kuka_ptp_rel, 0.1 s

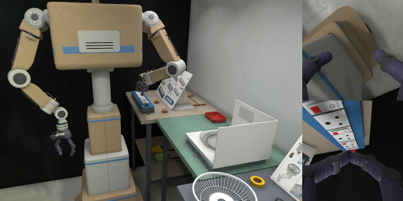R joints -29 29 -31 113 32 -29 -58, 307 -295 980, 78 -3 -63, 18 97 18, 0, tips 0 -11 142, 0 2 143. L joints -16 27 -67 73 -7 -44 -48, -56 224 755, -18 -2 -98, 53 84 -11, 58, tips 0 38 146, 0 -37 147. Torso joints 753. Base. Camera -1195 49 1454, 91 -26 -34, -27 -96 1

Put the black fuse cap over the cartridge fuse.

R: PTP_REL {A1 0.09, A2 -0.01, A3 0.02, A4 -0.05, A5 -0.07, A6 -0.07, A7 0.04}
R: SET_thumb({thumb_x 0.0, thumb_y 3.0, thumb_z -2.2})
R: SET_index({index_x 0.0, index_y -3.2, index_z -3.6})
L: PTP_REL {A1 0.03, A2 0.00, A3 0.07, A4 0.01, A5 -0.12, A6 -0.03, A7 0.03}
L: GRIP(58.8)
SET_base({forward 5.7, left 0.0, turn_left 0.00})
